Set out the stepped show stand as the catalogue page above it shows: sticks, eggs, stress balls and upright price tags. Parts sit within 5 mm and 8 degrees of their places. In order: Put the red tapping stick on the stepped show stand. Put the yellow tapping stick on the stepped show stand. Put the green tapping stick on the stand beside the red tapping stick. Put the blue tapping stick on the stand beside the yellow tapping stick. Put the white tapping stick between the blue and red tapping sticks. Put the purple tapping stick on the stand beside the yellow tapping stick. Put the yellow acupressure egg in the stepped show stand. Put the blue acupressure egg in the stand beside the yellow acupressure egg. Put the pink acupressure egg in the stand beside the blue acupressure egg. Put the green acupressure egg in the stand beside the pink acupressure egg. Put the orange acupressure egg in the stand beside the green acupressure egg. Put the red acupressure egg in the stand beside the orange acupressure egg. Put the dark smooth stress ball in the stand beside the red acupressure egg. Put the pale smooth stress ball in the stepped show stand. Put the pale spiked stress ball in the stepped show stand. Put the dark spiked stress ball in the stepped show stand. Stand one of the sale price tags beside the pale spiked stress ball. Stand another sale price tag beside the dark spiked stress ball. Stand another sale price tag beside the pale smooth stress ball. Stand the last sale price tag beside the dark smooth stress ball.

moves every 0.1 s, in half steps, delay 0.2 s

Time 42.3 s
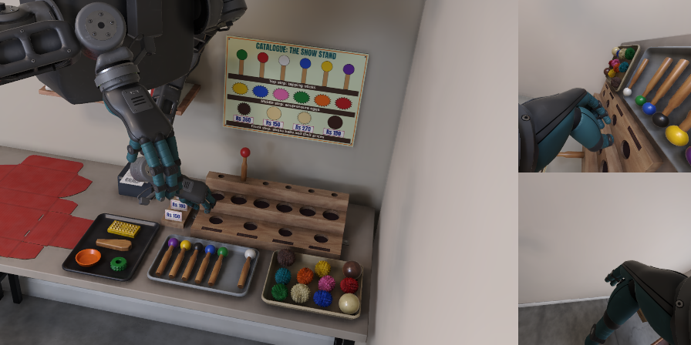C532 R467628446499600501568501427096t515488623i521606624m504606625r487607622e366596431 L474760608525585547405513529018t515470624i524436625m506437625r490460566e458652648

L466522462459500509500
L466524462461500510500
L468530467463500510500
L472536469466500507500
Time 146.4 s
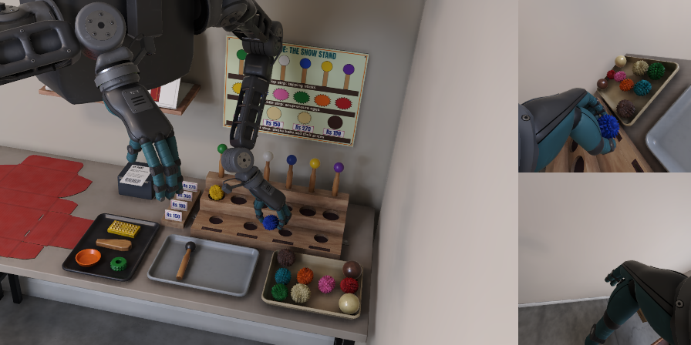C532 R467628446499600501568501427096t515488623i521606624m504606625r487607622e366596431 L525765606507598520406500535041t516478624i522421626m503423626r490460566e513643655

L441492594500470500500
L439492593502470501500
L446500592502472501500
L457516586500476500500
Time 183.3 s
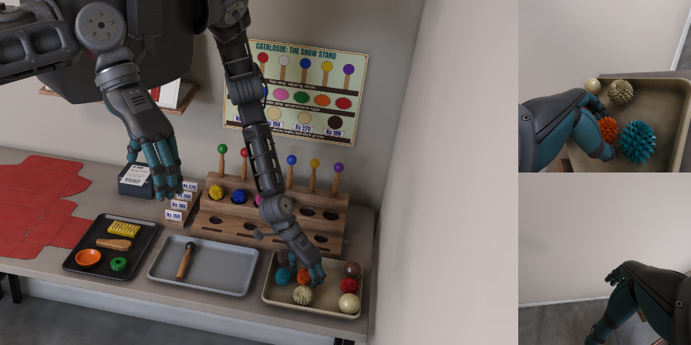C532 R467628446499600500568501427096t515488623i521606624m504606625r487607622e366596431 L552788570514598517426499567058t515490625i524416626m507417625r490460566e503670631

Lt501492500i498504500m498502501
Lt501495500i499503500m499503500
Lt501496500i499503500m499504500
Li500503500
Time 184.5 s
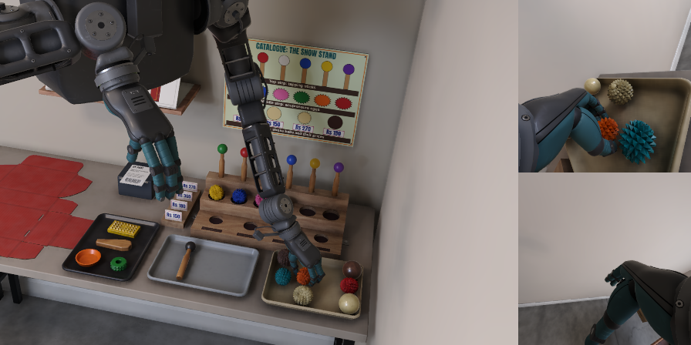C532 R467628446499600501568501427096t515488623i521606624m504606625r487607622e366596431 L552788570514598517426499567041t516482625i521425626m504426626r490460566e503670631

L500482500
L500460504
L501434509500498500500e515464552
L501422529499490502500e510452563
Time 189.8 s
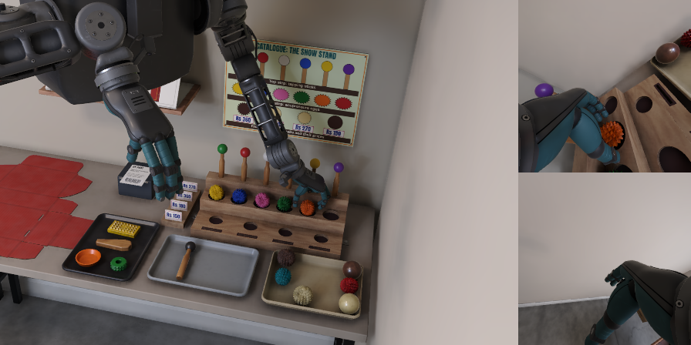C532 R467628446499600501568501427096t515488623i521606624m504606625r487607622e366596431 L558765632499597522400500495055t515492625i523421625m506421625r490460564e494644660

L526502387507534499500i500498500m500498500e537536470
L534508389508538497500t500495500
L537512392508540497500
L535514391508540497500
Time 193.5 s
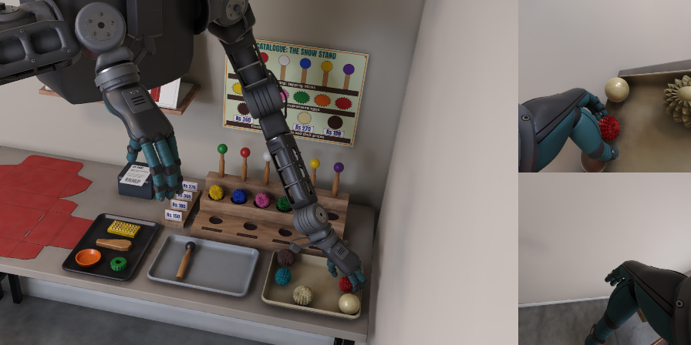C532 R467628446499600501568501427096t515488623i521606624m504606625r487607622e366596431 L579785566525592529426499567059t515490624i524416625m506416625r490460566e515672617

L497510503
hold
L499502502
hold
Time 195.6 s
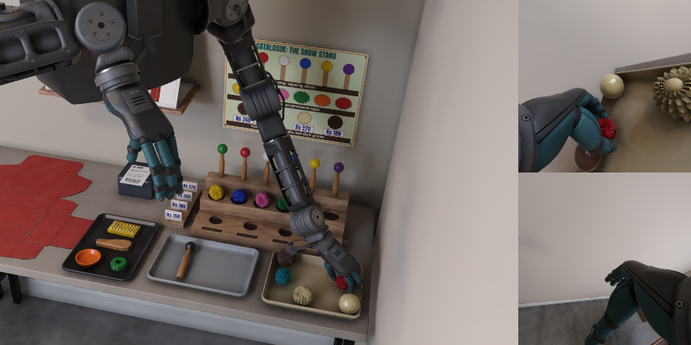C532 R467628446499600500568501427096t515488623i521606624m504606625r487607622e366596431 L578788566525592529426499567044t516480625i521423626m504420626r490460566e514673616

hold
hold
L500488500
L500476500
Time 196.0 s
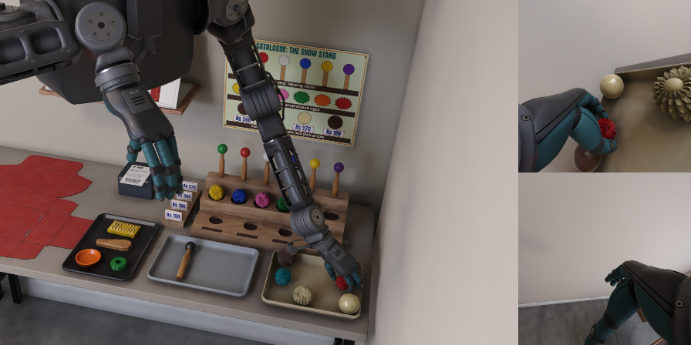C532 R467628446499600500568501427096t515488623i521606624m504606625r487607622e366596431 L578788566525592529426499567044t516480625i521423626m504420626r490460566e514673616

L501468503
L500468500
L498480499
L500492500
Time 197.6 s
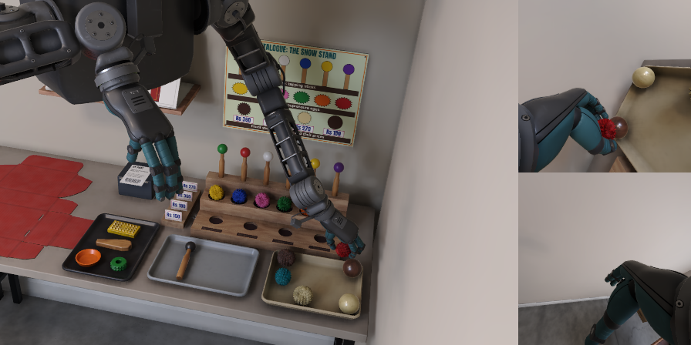C532 R467628446499600501568501427096t515488623i521606624m504606625r487607622e366596431 L577768583516592535410499543044t516480625i521423626m504420626r490460566e512663637

L497488579500460500500
L497488579500460500500e477494518
L498488577500460500500e462504512
L498488577502460501500e445516503
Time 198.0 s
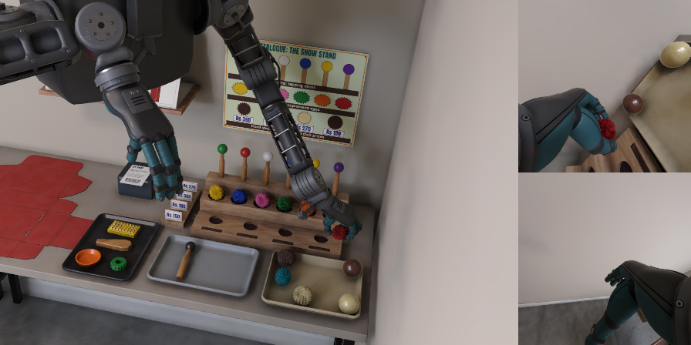C532 R467628446499600501568501427096t515488623i521606624m504606625r487607622e366596431 L576766597506592538402499519044t516480625i521423626m504420626r490460566e510661641

L497488579502460501500e435522494
L499490580501460498500e438524487
L501506581501464498500e455522483
L503520575502472501500e475520481
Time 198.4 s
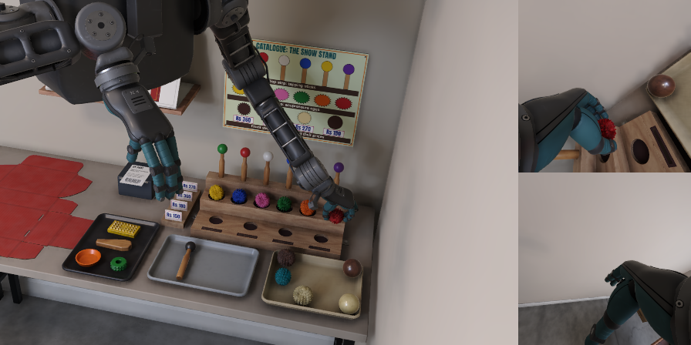C532 R467628446499600501568501427096t515488623i521606624m504606625r487607622e366596431 L575763615494592538401499487044t516480625i521423626m504420626r490460566e497664642

L504526556502482501500e484520476
L504524532e485518474
L502516512e489512480
hold
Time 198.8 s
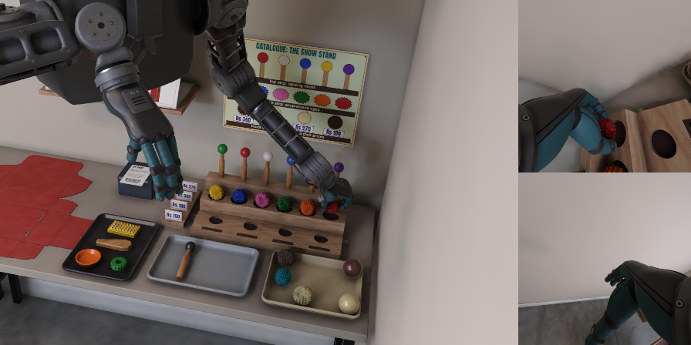C532 R467628446499600501568501427096t515488623i521606624m504606625r487607622e367596431 L575766628487592537405499470044t516480625i521423626m504420626r490460566e493667638

hold
L499500502
L499500502t499499499
Lt499500499
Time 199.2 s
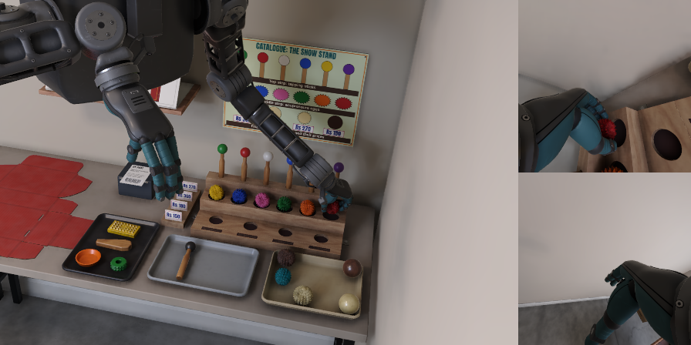C532 R467628446499600500568501427096t515488623i521606624m504606625r487607622e366596431 L576768629487592537405499470044t516480625i521423626m504420626r490460566e492669636

Lt499501499
Lt499498499
Lt499495499i500501500
L500504500t500496500
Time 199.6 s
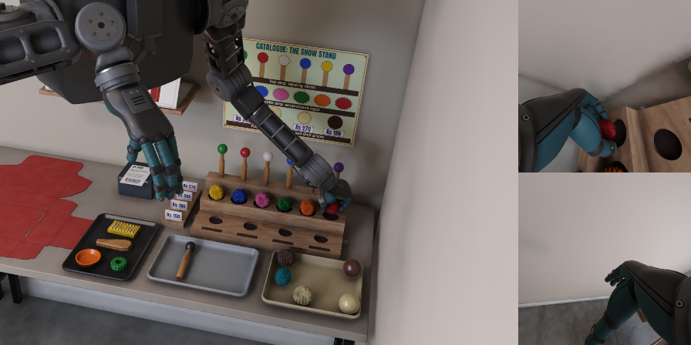C532 R467628446499600500568501427096t515488623i521606624m504606625r487607622e366596431 L575768629488592537405499470045t515482625i521424625m504421626r490460566e492669636

L501514498i500502500e497510486
L502522496m500501500e495516476
L502522496e494518474
L501516498e497512481
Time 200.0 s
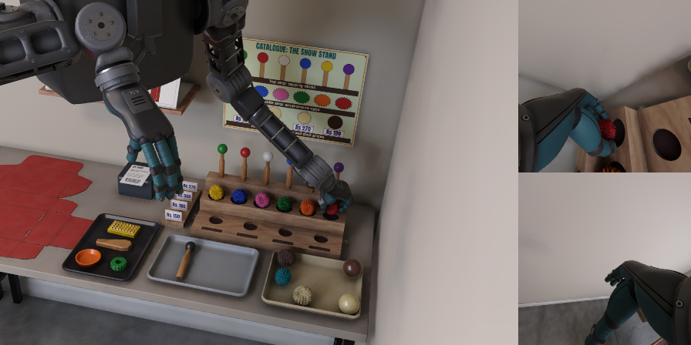C532 R467628446499600500568501427096t515488623i521606624m504606625r487607622e366596431 L575771629487592537405499470044t515481625i521425626m504420626r490460566e492670634

Le498506490
hold
hold
Lt500503500i500498500m501499500
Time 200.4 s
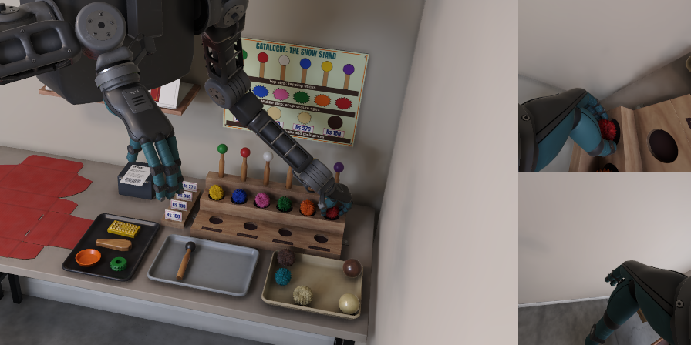C532 R468628446499600500568501427096t515488623i521606624m504606625r487607622e367596431 L576772629488592537405500470044t515482625i521425625m504420626r490460566e491672631

hold
Lt500504500
Lt499503500i500498500
Lt499503500m499499500
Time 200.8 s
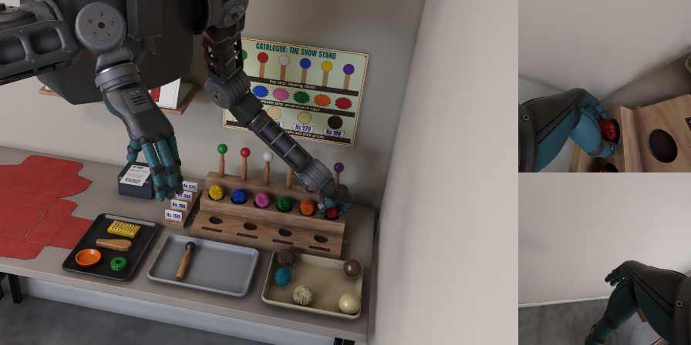C532 R468628446499600501568501427096t515488623i521606624m504606625r487607622e367596431 L576772629488592537405500470047t515484625i521425625m505419626r490460566e491672631

Lt499503500
Lt500503500
Lt500502500m500499500
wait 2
L499496502i502492501m500500499
L499484502
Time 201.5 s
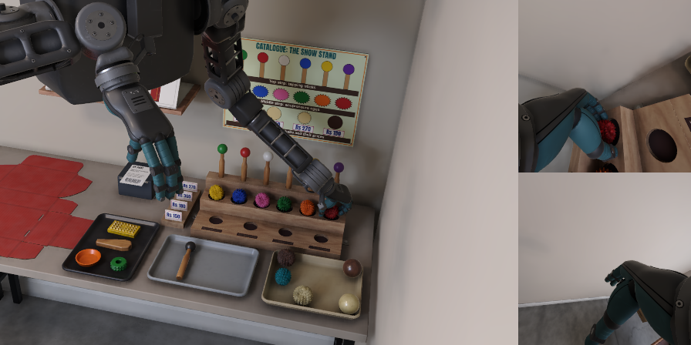C532 R468628446499600501568501427096t515488623i521606624m504606625r487607622e367596431 L576772629488592537405500470053t514489625i520424625m504418626r490460566e491672631

L501464498500500500500i502492501
L500450494i500499500e475492513
L496448483t500499499i499502499e466500499
L493456471e468504493
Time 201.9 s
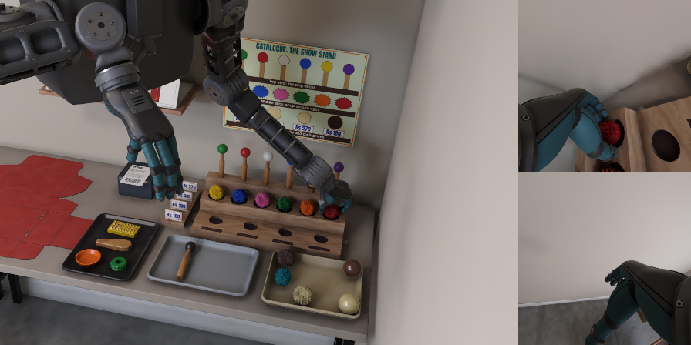C532 R467628446499600501568501427096t515488623i521606624m504606625r487607622e367596431 L576768629488592537405500470057t514489625i523416626m504418625r490460566e490671633

L494470469t500499500
L496484479
L498494490
hold
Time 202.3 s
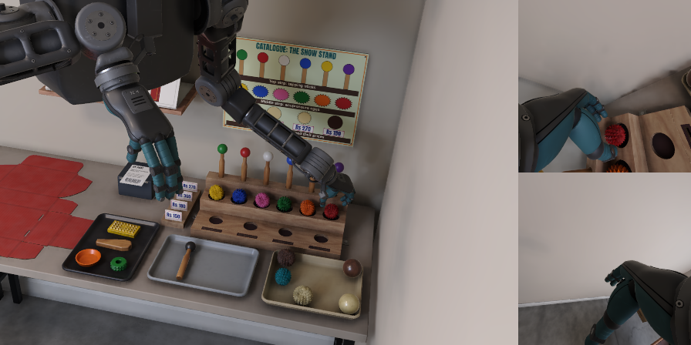C532 R467628446499600501568501427096t515488623i521606624m504606625r487607622e367596431 L575760623488592537405499470055t514488624i521418625m504418625r490460566e484671633

hold
L501500498
hold
hold
hold
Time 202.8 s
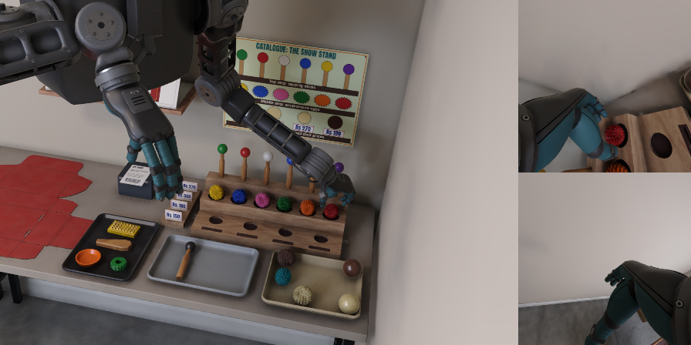C532 R467628446499600500568501427096t515488623i521606624m504606625r487607622e367596431 L575759623488592537405499470054t514488625i521418625m504418625r490460566e484671632

L502502496499500497500
L507504483496500494500e507500499
L512510462493500491500e518500499
L520512443489502485500e529500499
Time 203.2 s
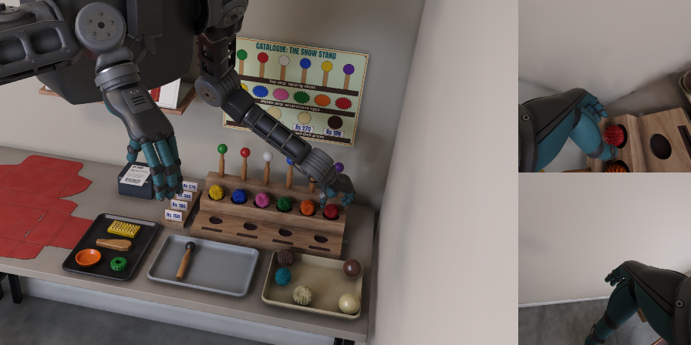C532 R467628446499600500568501427096t515488623i521606624m504606625r487607622e367596431 L575760621489593536405501470054t514488625i521418625m504418625r490460566e485672632

L522516427486502481500e536500498
L522518418483502478500e542498498
L521520409478502475500e547498496
L517522409475504476500e549496497
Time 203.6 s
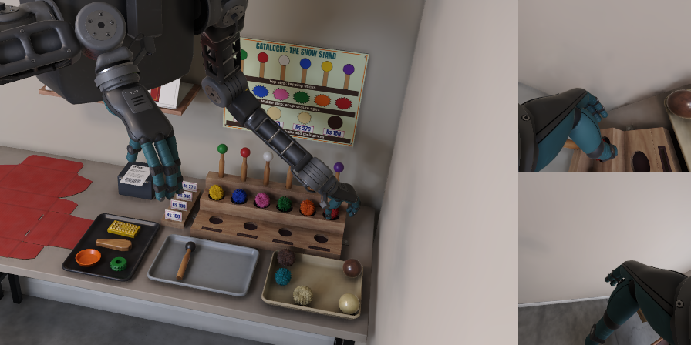C532 R467628446499600501568501427096t515488623i521606624m504606625r487607622e367596431 L579762610499596529405508470054t514488625i521418625m504418625r490460566e489671632

L512520416473504478500e551494498
L510518424472506479500e550490500
L505518437473506482500e548488499
L501516451474506485500e546488500
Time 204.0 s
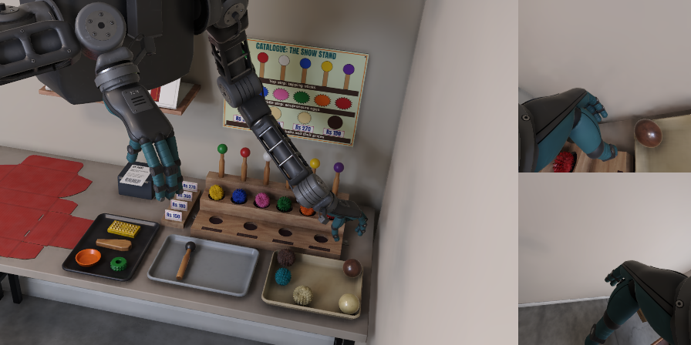C532 R467628446499600500568501427096t515488623i521606624m504606625r487607622e367596431 L583767590518598510407520471054t514488625i521418625m504418625r490460566e502670631

L499514462477506488500e539488501
L498512475480504491500e532490501
L498510484485504494500e526492500
L498506490489502495500e517494501
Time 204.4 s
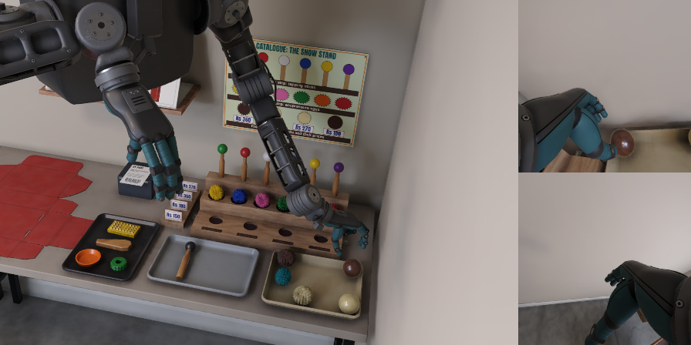C532 R467628446499600500568501427096t515488623i521606624m504606625r487607622e367596431 L584770581527596494408524471054t514488625i521418625m504418625r490460566e510668631

L500504496
L499502497497500501500
hold
hold
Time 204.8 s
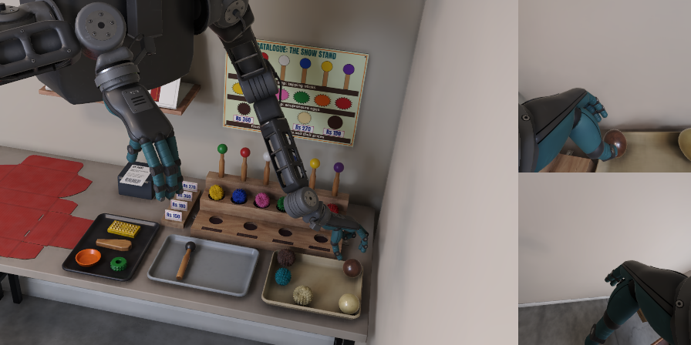C532 R467628446499600500568501427096t515488623i521606624m504606625r487607622e367596431 L584771579529595489408525470054t514488625i521418625m504418625r490460566e512668630

hold
Lt501505500i502496500m502496500
hold
hold
hold
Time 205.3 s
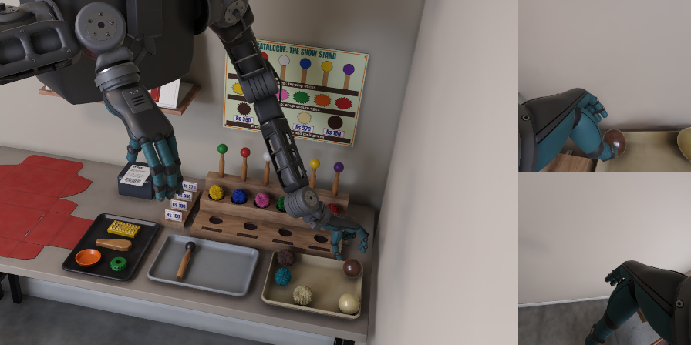C532 R467628446499600500568501427096t515488623i521606624m504606625r487607622e367596431 L584771579529595489408524470059t515490625i522416625m505416625r490460566e512667631

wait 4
L502510501
L506522502
L508540501
L513552501
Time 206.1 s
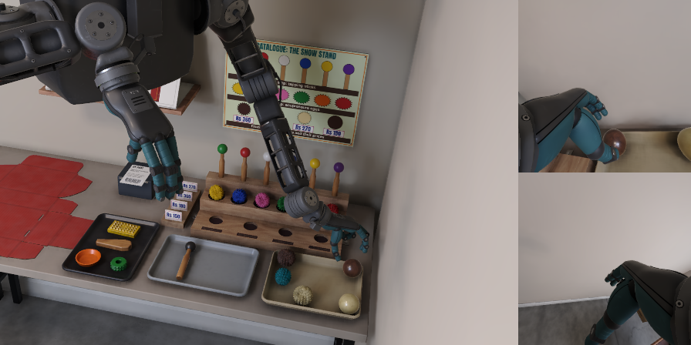C532 R467628446499600501568501427096t515488623i521606624m504606625r487607622e367596431 L584772579529595489408524470063t515492625i523415625m506414625r490460566e512668629

L512552503
L510542502
L507532503
L506524502
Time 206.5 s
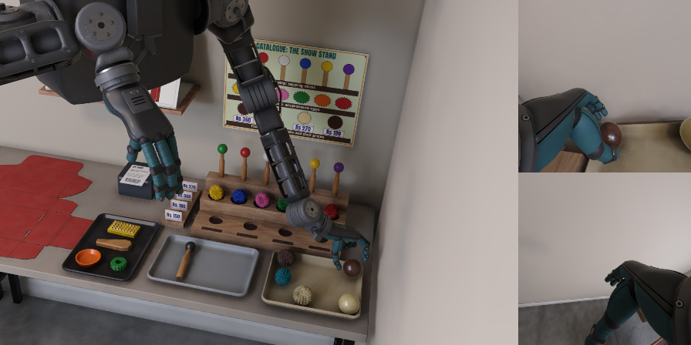C532 R467628446499600500568501427096t515488623i521606624m504606625r487607622e367596431 L586782580528595489408524471063t515492625i523415625m506414625r490460566e512673620

L504514502
hold
hold
hold
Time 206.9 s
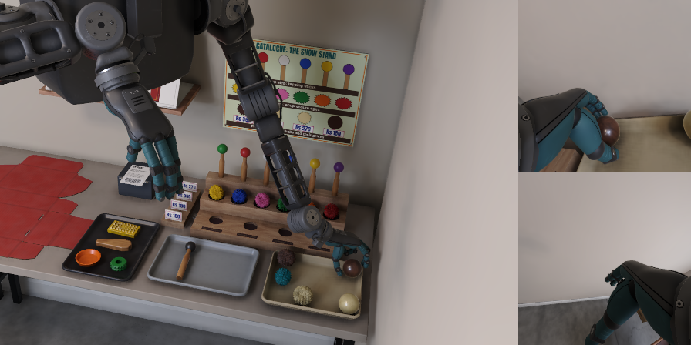C532 R467628446499600500568501427096t515488623i521606624m504606625r487607622e367596431 L587786580529595489408524471063t515492625i523415625m506414625r490460566e512674616

Lt501491500i498503500m498503500
hold
Li498503500m499503500
Lt501495500i499503500m500503500
Lt501496500i500503500m500503500
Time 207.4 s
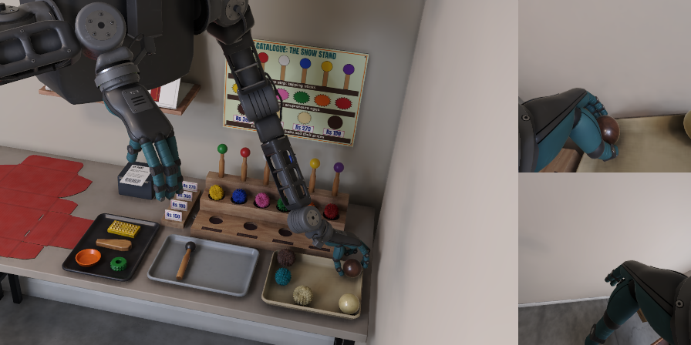C532 R467628446499600500568501427096t515488623i521606624m504606625r487607622e367596431 L587786580529595489408524471055t516487625i522417625m504417625r490460566e513674616

Li500503500m500503500
hold
hold
hold
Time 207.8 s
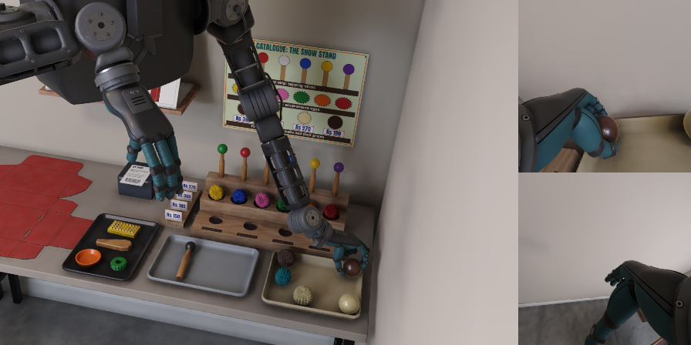C532 R467628446499600501568501427096t515488623i521606624m504606625r487607622e366596431 L587786580529595489408524471051t517485625i521419625m504418625r490460566e512674616

L498488499
L496474498
L492450503
L486430512
L473426534e497454590
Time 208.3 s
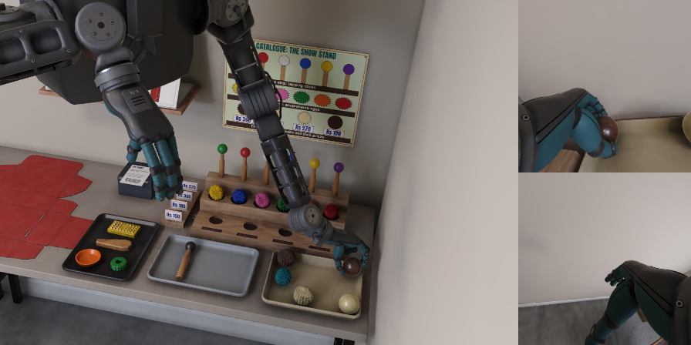C532 R467628446499600501568501427096t515488623i521606624m504606625r487607622e366596431 L587783580529595489408524470051t517485625i521419625m504419625r490460566e512672622

L460440559
L450462581
L447482590
L447494595
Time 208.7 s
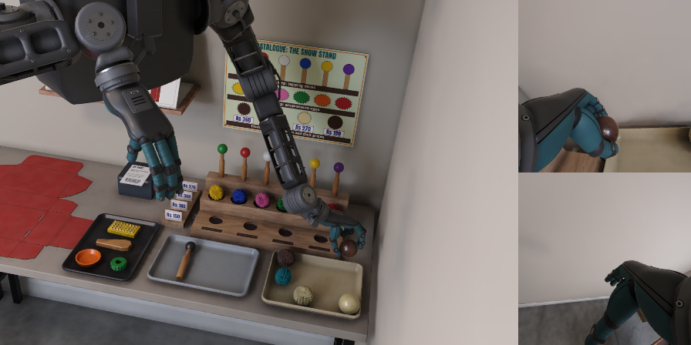C532 R468628446499600501568501427096t515488623i521606624m504606625r487607622e366596431 L581769588528595489408524470051t517485625i521419625m504419625r490460566e510662640

L450504592
L460524579
L472544560
L486546533
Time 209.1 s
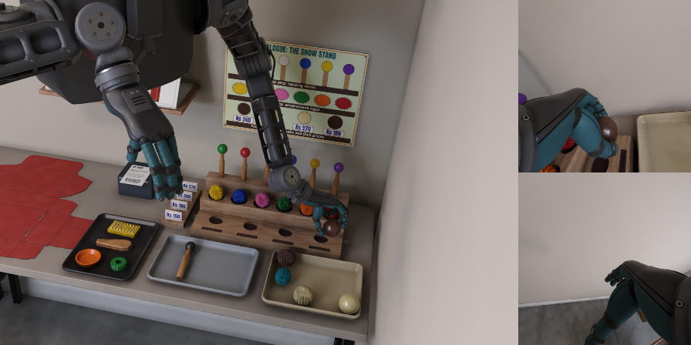C532 R467628446499600501568501427096t515488623i521606624m504606625r487607622e366596431 L570768607529595489408524471051t517485625i521419625m504419625r490460566e505655649

L496534516
L500518504
hold
hold
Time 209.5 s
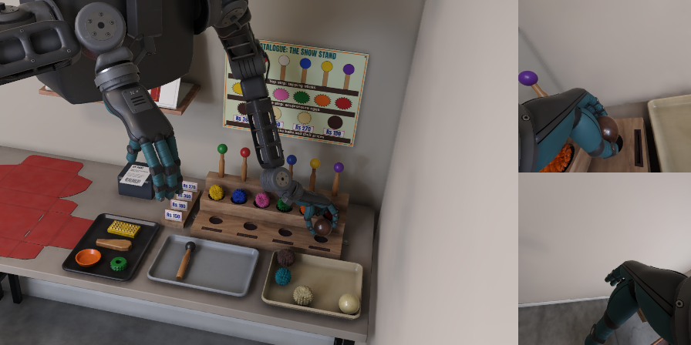C532 R467628446499600501568501427096t515488623i521606624m504606625r487607622e366596431 L568776613529595488408524471051t517485625i521419625m504419625r490460566e503658646

hold
hold
L499508497
L500516496
L498520495
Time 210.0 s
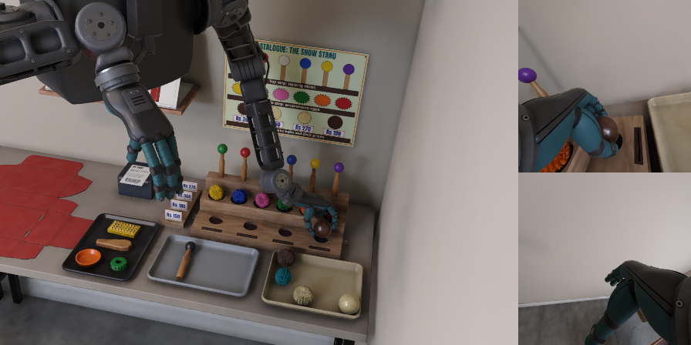C532 R467628446499600500568501427096t515488623i521606624m504606625r487607622e366596431 L567777613529595489408524471051t517485625i521419625m504419625r490460566e503659646

L499518497
hold
L500504500
hold
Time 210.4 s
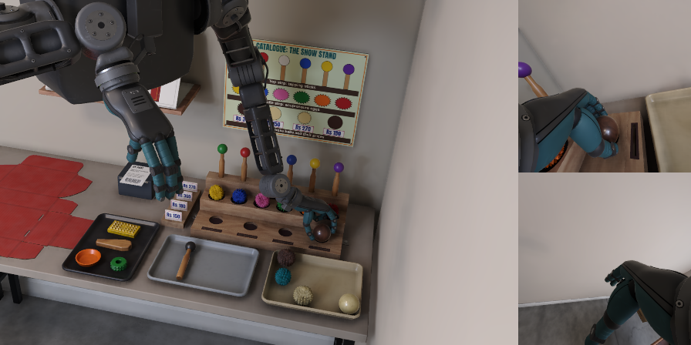C532 R467628446499600500568501427096t515488623i521606624m504606625r487607622e367596431 L567781613529595488408524471051t517485625i521419625m504419625r490460566e503662642

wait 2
Lt500498500i500501500m500501500
Lt500499500i500501500m500501500
Lt500502500i500498500m500498500
L500498500t500504500i500495500m500495500
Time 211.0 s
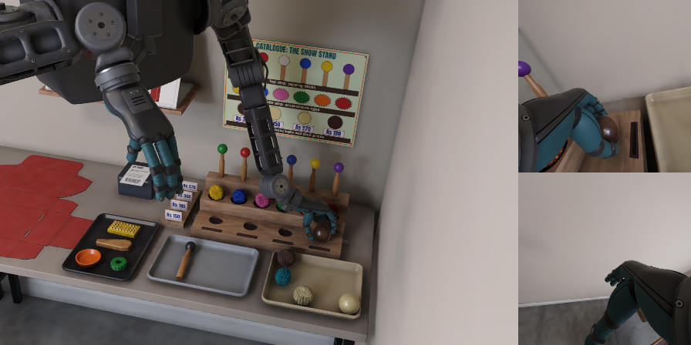C532 R467628446499600501568501427096t515488623i521606624m504606625r487607622e366596431 L567781613529595489408524471052t517486625i521419625m504418626r490460566e503662642

L498488499t500505500i500495500m500495500
L494474498t500505500i500498500m500498500e507480520
L487452490t499503500i501499500m501500500e507466535
L480438474500502500500i502500500m502500500e506460542
L487446443500508500500
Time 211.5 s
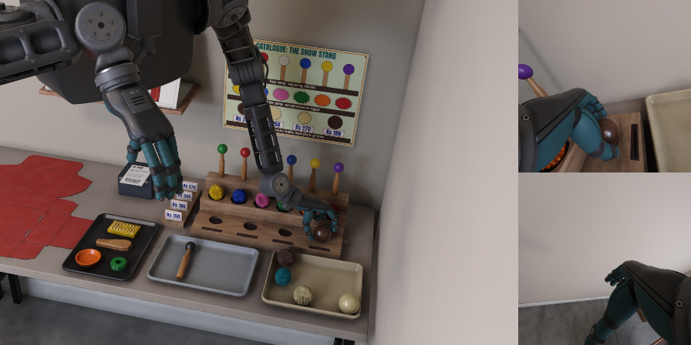C532 R467628446499600500568501427096t515488623i521606624m504606625r487607622e366596431 L567778613529595489408524470061t516490625i521415625m504414626r490460566e503660644

L499466410500514500500t499501499
L512484390500520500500
L519492389500524500500
L524494391500526500500
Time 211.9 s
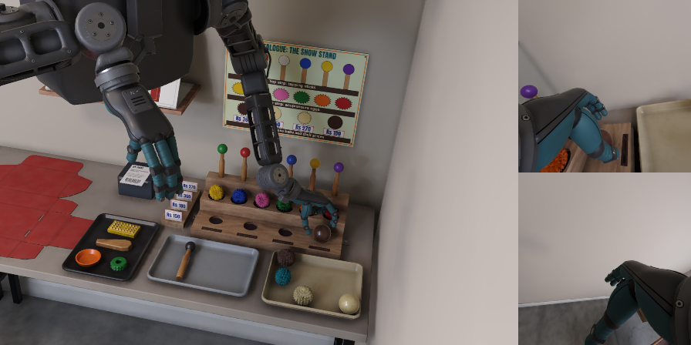C532 R467628446499600500568501427096t515488623i521606624m504606625r487607622e367596431 L565768599528595487406524477063t515492625i523415625m506414626r490460566e505657647

L525494389498528499500
L525494389498528499500
L524496391500528500500
L524494391500528500500
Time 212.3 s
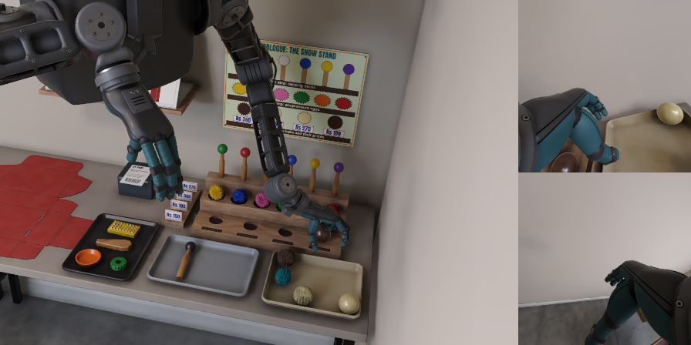C532 R467628446499600500568501427096t515488623i521606624m504606625r487607622e367596431 L569767577525595482403524494063t515493624i523415625m506414626r490460566e510662640

L524496393500528500500
L522506403500524500500
L521516415499520502500
L513522445499514502500
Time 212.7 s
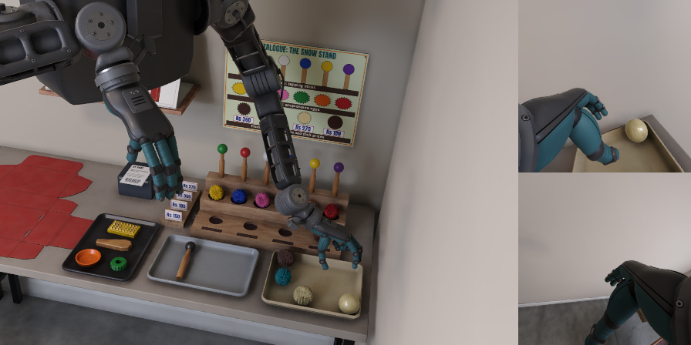C532 R467628446499600500568501427096t515488623i521606624m504606625r487607622e367596431 L574766555521595478404525513063t515493624i523415625m506414626r490460566e516667629

L506524474
L500518496500502500500
hold
hold
